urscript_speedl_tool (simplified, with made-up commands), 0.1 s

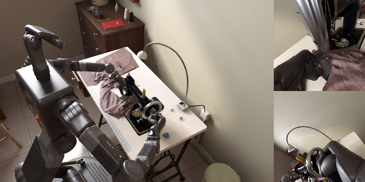R 90 992 911, -41 1 91, 91 0 41, 0, tips 22 45 82, 17 48 125, 6 44 75, -10 40 66, -22 38 61. L -88 1178 1257, 0 95 -31, -100 0 1, 1, tips 15 -35 124, 16 -59 125, 6 -43 74, -10 -40 66, -21 -39 60. Base. Camera 1967, 0 67 74, 100 0 0

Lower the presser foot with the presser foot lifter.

right: speedl(in_tool([-0.001, -0.004, 0.054, 0.00, 0.00, 0.00]), a=5)
right: rq_move(255)
right: set_thumb([0.000, 0.000, 0.000])
right: set_index([0.000, 0.000, 0.000])
right: set_middle([0.000, 0.000, 0.000])
right: set_ring([0.000, 0.000, 0.000])
right: set_little([0.000, 0.000, 0.000])
left: speedl(in_tool([-0.007, -0.032, -0.088, 0.08, 0.17, -0.11]), a=5)
left: rq_move(252)
left: set_thumb([0.000, 0.000, 0.000])
left: set_index([0.000, 0.000, 0.000])
left: set_middle([0.000, 0.000, 0.000])
left: set_ring([0.000, 0.000, 0.000])
left: set_little([0.000, 0.000, 0.000])
set_base([0.000, 0.000, 0.00])
